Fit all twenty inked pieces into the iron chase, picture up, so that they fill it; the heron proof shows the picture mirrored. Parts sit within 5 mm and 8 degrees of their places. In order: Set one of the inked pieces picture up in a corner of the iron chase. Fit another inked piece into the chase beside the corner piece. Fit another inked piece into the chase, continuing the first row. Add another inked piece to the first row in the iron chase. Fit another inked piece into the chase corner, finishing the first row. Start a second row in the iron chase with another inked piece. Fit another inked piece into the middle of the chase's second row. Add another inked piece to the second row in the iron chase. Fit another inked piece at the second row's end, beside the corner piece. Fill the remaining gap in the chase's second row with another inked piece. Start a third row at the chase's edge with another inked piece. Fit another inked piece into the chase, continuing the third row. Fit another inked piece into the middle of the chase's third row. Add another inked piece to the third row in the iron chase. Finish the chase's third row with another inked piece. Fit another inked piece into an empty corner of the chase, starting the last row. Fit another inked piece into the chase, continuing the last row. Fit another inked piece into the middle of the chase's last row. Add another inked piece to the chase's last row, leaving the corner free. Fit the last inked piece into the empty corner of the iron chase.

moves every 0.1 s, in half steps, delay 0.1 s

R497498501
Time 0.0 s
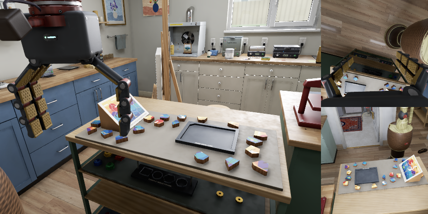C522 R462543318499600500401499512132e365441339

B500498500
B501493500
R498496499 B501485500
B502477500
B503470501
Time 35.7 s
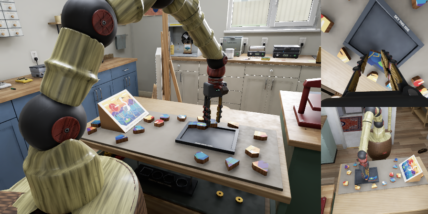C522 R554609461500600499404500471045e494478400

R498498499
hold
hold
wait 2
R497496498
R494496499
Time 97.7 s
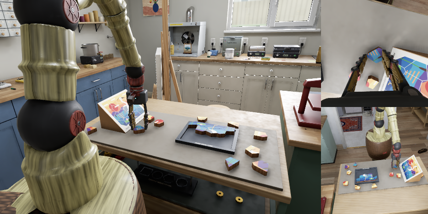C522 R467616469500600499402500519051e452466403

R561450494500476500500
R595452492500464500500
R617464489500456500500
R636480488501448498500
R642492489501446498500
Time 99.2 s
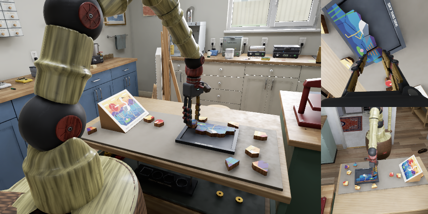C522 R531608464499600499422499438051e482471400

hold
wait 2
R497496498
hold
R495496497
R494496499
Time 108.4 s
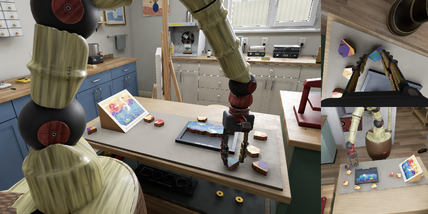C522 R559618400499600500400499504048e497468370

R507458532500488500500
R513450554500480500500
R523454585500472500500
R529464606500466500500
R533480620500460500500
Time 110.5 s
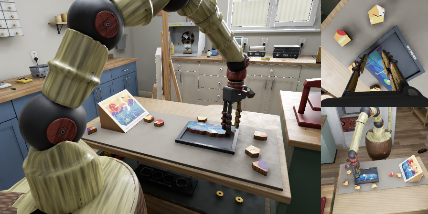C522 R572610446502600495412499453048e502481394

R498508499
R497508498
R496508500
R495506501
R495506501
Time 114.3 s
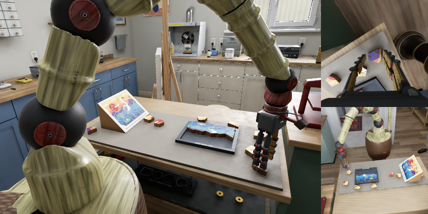C522 R583613390499600500420500440058e508474366

R498518499
R498516499
R497510498
R495506497
hold
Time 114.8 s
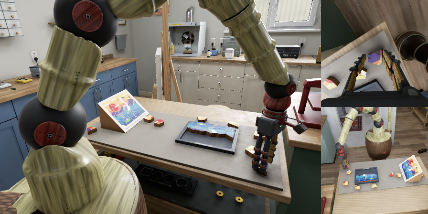C522 R583618391499600500420500441058e510476366

hold
R498496499500500500480
hold
hold
hold
hold
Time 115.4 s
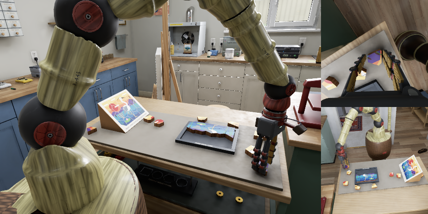C522 R583618391499600500420499440055e510476366

hold
hold
hold
hold
hold
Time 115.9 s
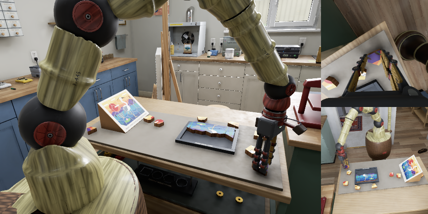C522 R583618391499600500420499440047e510476366

hold
hold
R496486502500498500500
R493474512500492500500
R484456532500478500500
R474450557500464500500
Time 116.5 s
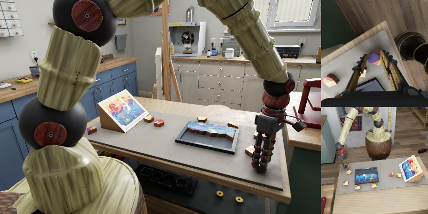C522 R582614393499600500424499435046e508474367

R464452588500446500500
R454464609500432500500
R449478625500424500500
R448490627502422501500
R451498617502426501500
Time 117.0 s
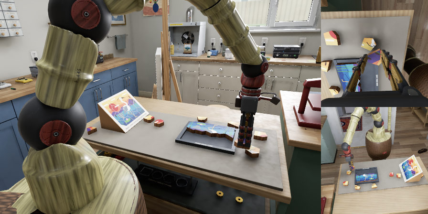C522 R573607418500600499465499406046e501471376

R457500600502436501500
R468500572502452501500
R479502545502470501500
R490504522503484499500
R496502507503494499500
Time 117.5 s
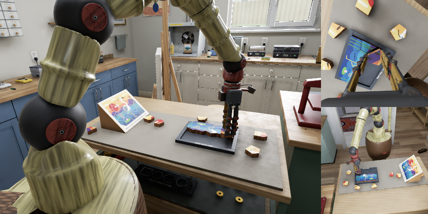C522 R565608438500600499509499400046e498474388

hold
hold
R498496499
hold
hold
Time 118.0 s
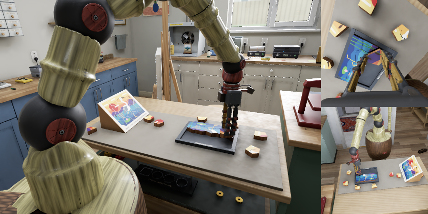C522 R564609438500600500509500400046e498474388

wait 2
R498500496
R498506499
R498510499
R498510499
R498508499
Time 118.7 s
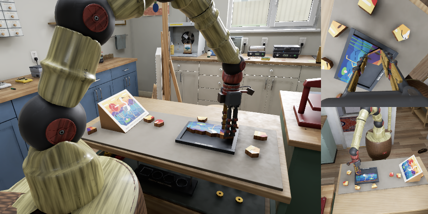C522 R565611439500600499509499400046e499475389

R497506501
R498506503
R497506501
R498506499
R499504497
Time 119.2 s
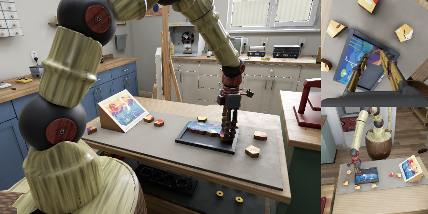C522 R565613439500600499509499400046e500477390

R498504496
hold
R497498498
hold
hold
R498496499500500500515
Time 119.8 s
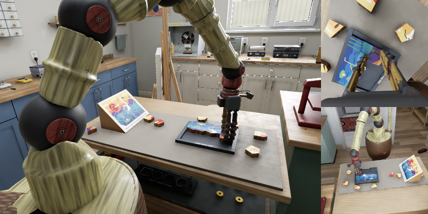C522 R565615439500600500509500400046e500477390

hold
hold
hold
hold
hold
hold
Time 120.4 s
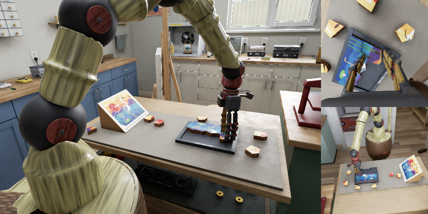C522 R565615439500600499509499400062e500478390

hold
R496484500500500500497
R490470501
R470456513
R445452524500504500500
R417450540500516500500
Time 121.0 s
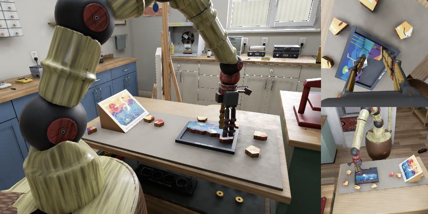C522 R560608442500600500508500400059e495473389

R395452551500532500500
R381458559500554500500
R376462560502574501500
R374466559501590503500
R374466559501598503500
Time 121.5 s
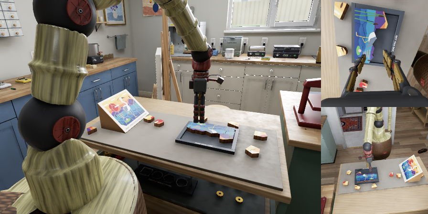C522 R531598456500600500459500409059e478464392

R376466560501600503500
R373468561501600503500
R375468562501600503500
R373470561501602503500
R373470561502602501500
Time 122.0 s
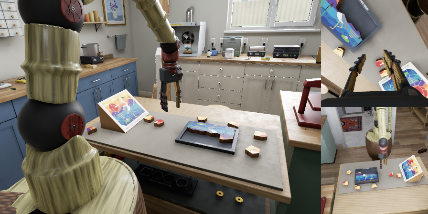C522 R500591472500600500404500472059e462459395

R373472561501602503500
R372472563501600503500
R374474564501600503500
R374474564501600503500
R375474562501602503500
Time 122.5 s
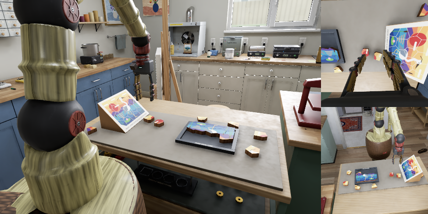C522 R472585486501600499413501549059e452459399

R375474562501602503500
R376476560501598503500
R376480560502588501500
R378482560502576501500
R385488556501554503500
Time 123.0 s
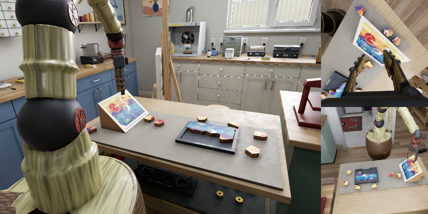C522 R440580502501600499476501597059e439462407

R397492552501532503500
R411502543501514503500
R424514537
R445534528
R465552517502500501500
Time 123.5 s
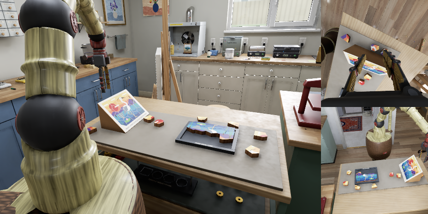C522 R415582515501600499497501600059e427471418

R488566505
R504570498
R514570492
R517564491
R515556490
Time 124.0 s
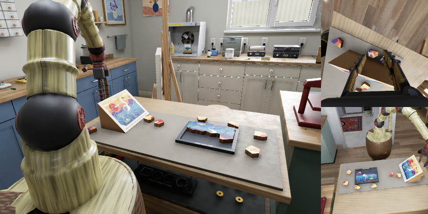C522 R414598515501600499497501600059e426477423

R514550492
R511544493
R510540494
R507528495
R506516497
